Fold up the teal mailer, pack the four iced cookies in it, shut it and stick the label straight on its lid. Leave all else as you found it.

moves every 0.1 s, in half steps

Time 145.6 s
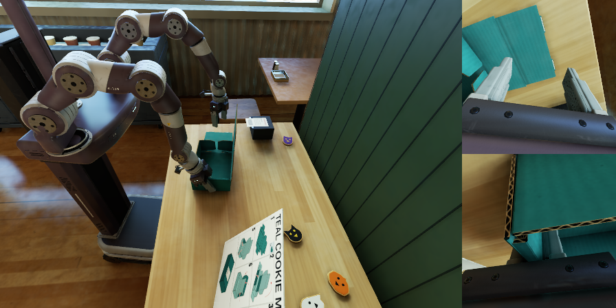C544 R488685396548588497505500600014e445567395 L489669493500600499545501589075e449555487

L499558580502434500500
L498564566502446500500
L499566541502466500500
L499562516502486498500
L498542502
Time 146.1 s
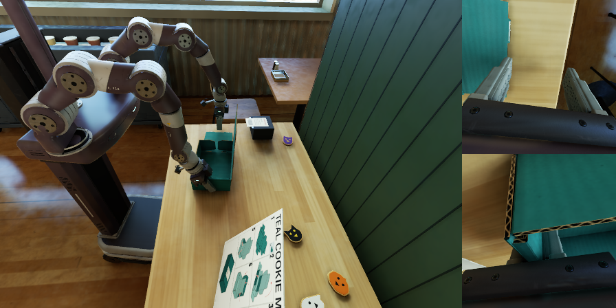C544 R488685396548588497505500600014e445567395 L489686507500600500505500600075e452569497

hold
hold
L500498498
hold
hold
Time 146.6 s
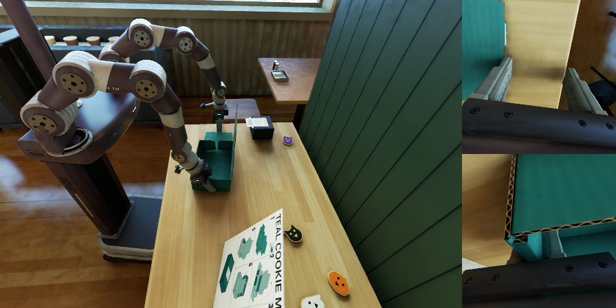C544 R488685396547588497505500600014e445567395 L489688507501600500505500600075e453571497

hold
R497500497 L499498496
hold
hold
L500504502500498500500
L503508505
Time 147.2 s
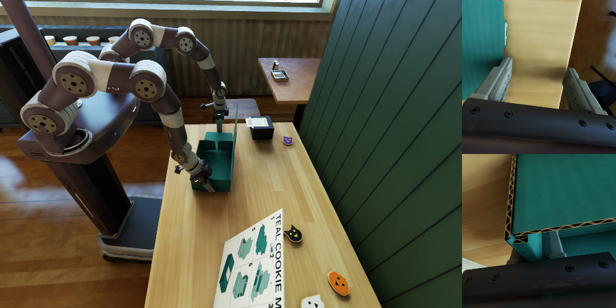C544 R488685395547588497505500600014e445567395 L489689507501600500505500600075e453572497

R500500498 L502508502500498500500
L499504494
L499504488
L499504484
L499498484
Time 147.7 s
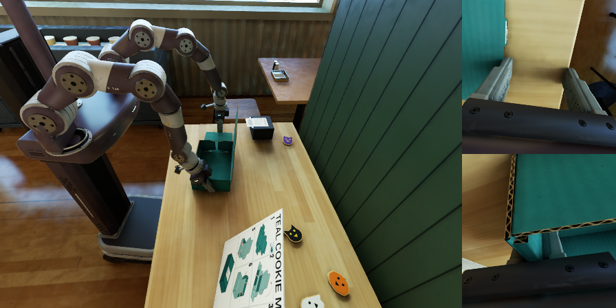C544 R488685395547588497505500600014e445567395 L489689507500600500504500600074e453573497

L497490488
L496478489
L495470487
L494466483
L496466480
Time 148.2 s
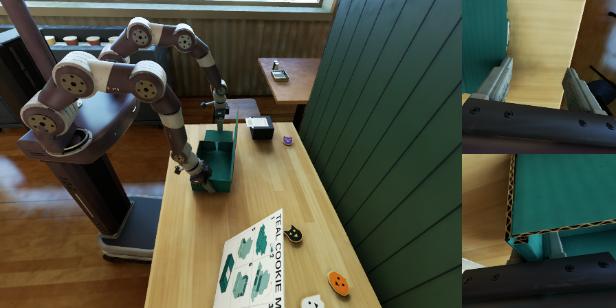C544 R488685395547588497505500600015e445567394 L489684505501600501504499600074e452567495

L495468477
L495472477
L495482478
L495492487
L495504505
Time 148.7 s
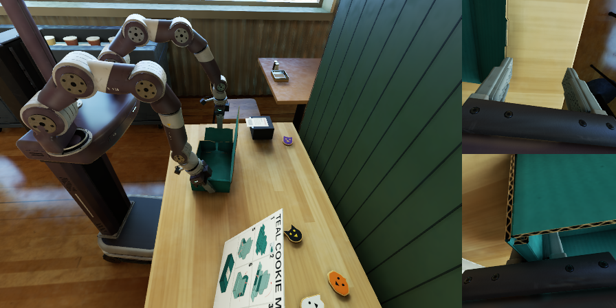C544 R487685395547588497505500600015e445567394 L489678501501600501504499600074e451562492

L496514521
L498526527
L499534523
L498542511
L498542500
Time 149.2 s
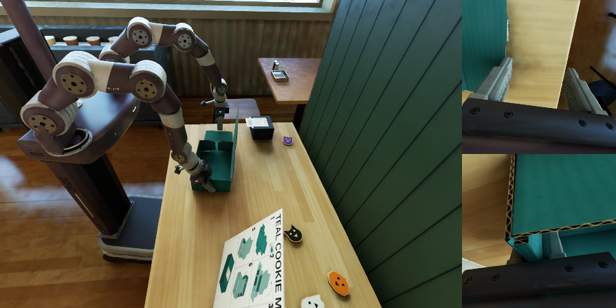C544 R488685395547588497505500600014e445567395 L489685507500600500504500600075e453569496

L498524492
L497498486
L496468482
L495448477
L495434466
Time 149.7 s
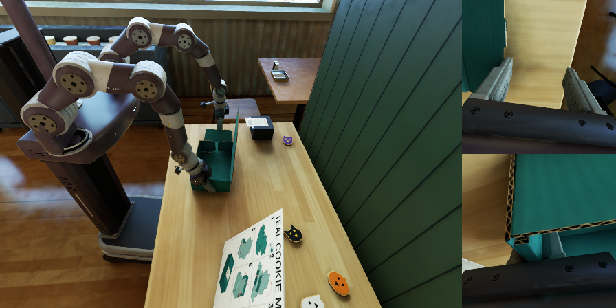C544 R488685395547588497505500600014e445567395 L489685505501600500504500600074e452567495

L495428458498500500500
L495430448492500502500
L495436440486500501500
L494446432480500502500
L494456426474500502500
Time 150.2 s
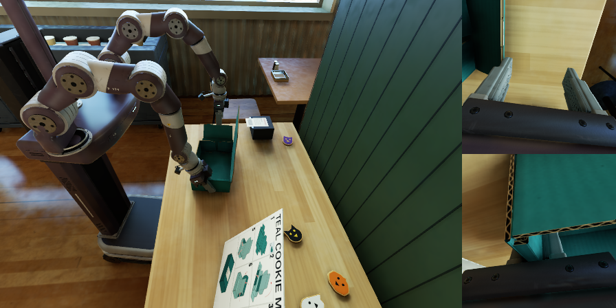C544 R488685395547588497505500600014e445567395 L488666490500600492505508600075e448553488

L493472420464500502500
L494484415456500503500
L493494411451500502500
L495500409451500502500
L495510409455500501500
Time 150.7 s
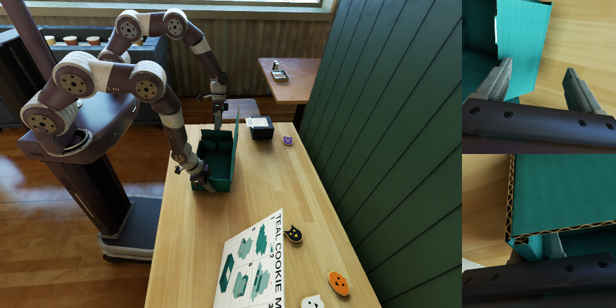C544 R488685395547588497505500600014e445567395 L488663468498590456504544590075e448555488

L494520415459500501500
L495536438473500500500
L494546462488500501500
L494532483
hold
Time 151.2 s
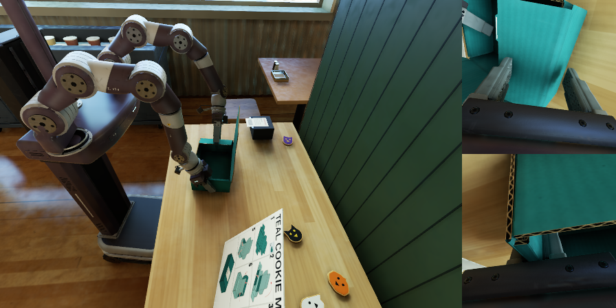C544 R488685395547588497505500600014e445567395 L487670454497579438503562579075e452566486

L498502500
hold
L498502500500500500470
L497504503
L497504503502502500500
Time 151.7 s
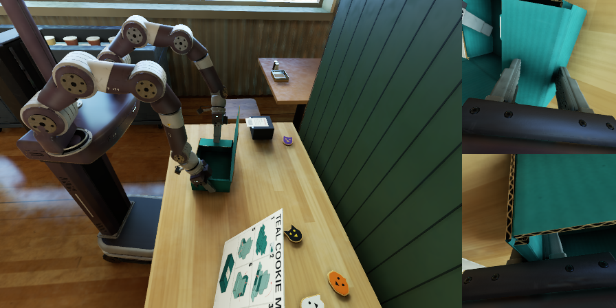C544 R488685395547588497505500600014e445567395 L487671454498578438503562578046e452567486

L497504495507502496500
L495504487515500495500
L497508486535500491500
L497514488552498485500
L500520492557496480500
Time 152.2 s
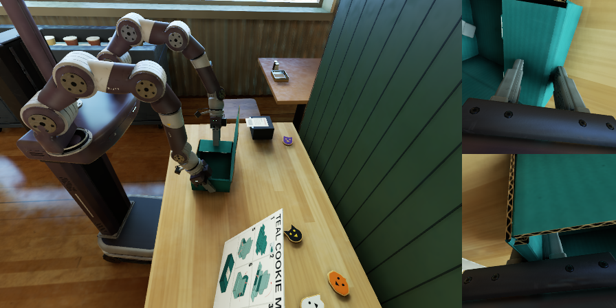C544 R488685395547588497505500600014e445567395 L487673452503591458507542590045e450561477

L505524493556494474500
L509528496546492468500
L512528497537492463500
L512528499525492462500
L512524499513494466500
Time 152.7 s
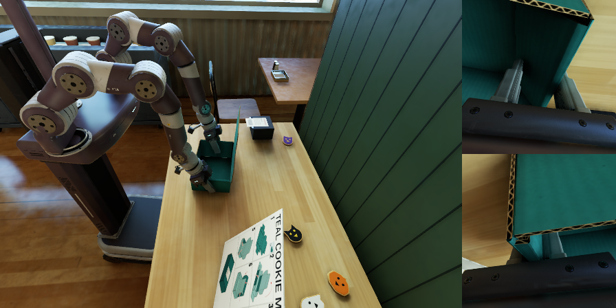C544 R488685395547588497505500600015e445567395 L490680452532595495506503600046e443562461

L504518499504498479497
L502508498500500492500
hold
hold
hold
L500504498
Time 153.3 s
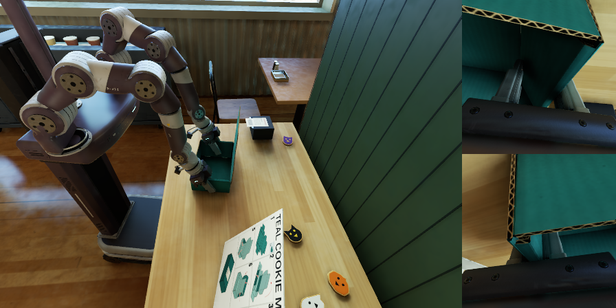C544 R488685395548588497505500600015e445567395 L490681452541591498505500600044e438566461

hold
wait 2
R500500502500500500540 L503506505500500492490
R500496502500500500540 L503508514499500486490
R498478500501500506540 L501508516498498490474
R496458501503498512531 L499510516499498496500
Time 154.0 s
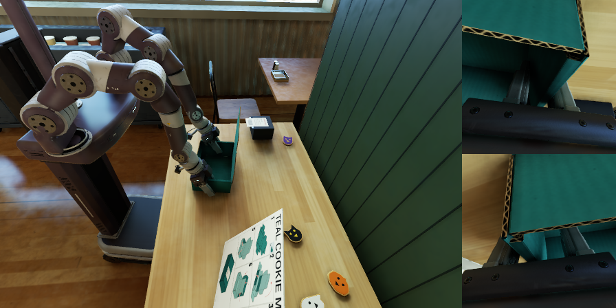C544 R488684395547588497506500600055e444565395 L491683453546589497505501600028e432570464

R494454501507496523500 L499518513
R498458498509496531500 L496528511
R496460493511498532500 L496530509
R494458493516496527500
R492452500522496524500 L495530507506500501493
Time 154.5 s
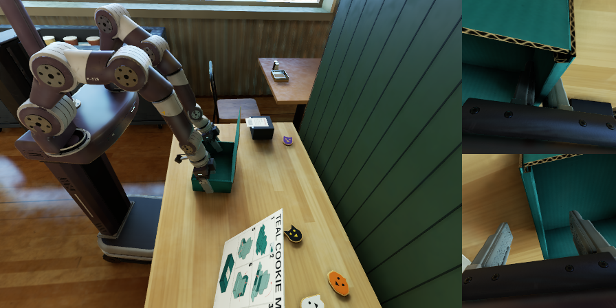C544 R486673394526596505504493600084e438556388 L491682454548588495505503600017e431572466

R494450499524496528500 L495528507
R496452499524496528500 L495526507
R498470498516498519500 L495532507
R500488500 L495540507
L496546509
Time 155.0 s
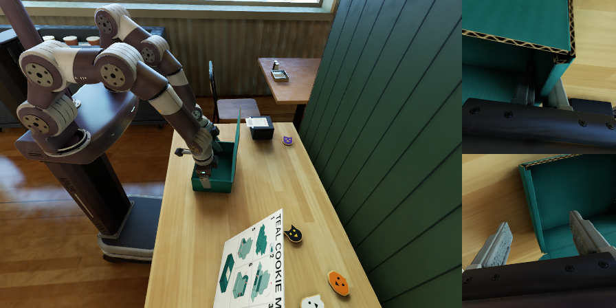C544 R484662394508597523503476597084e437553382 L492682454548587496505502600016e432572465

L496552509
L506504501500500500500
hold
hold
hold
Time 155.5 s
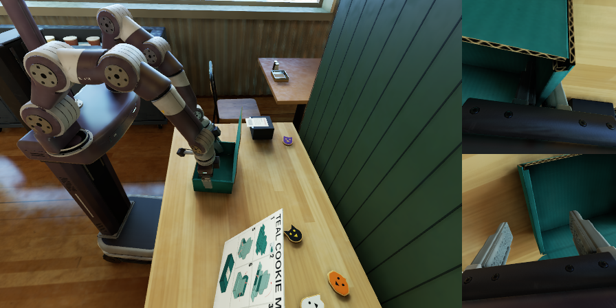C544 R485662394507597523503476597084e437553382 L493683454549587495505502600014e431572465

hold
L486510503503500503504
L482520502505500505500
L480520502
hold
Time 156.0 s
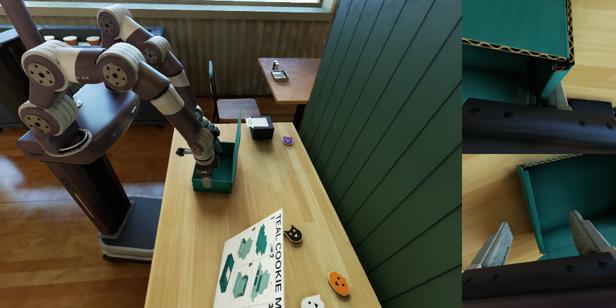C544 R484662394507597523503476597084e437552382 L492683454548587497505501600014e432572464

L482526504
L484532503
L484538503
L484542503
L484542503
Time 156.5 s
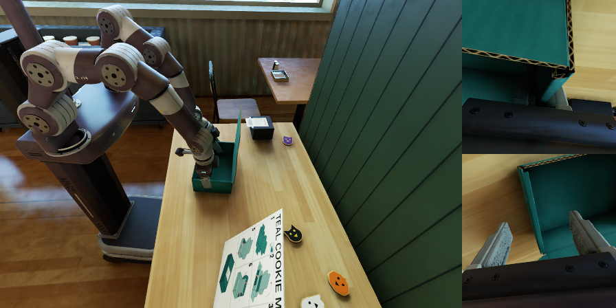C544 R484662394507597523503476597084e437553382 L492684454549587497505500600015e433573464

hold
L484536503
hold
hold
hold
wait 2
